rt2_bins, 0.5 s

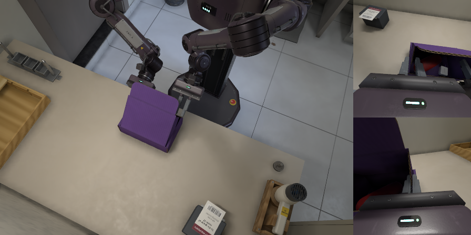R 520 -159 100, 98 8 -20, 8 -100 -2, 2. L 460 42 150, 79 9 -61, 13 -99 2, 16. Base. Camera 834 221 1048, -35 -18 -92, -51 86 3

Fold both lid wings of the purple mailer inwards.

0 128 128 128 128 128 128 255 126 171 149 142 146 67 185 128 128 128
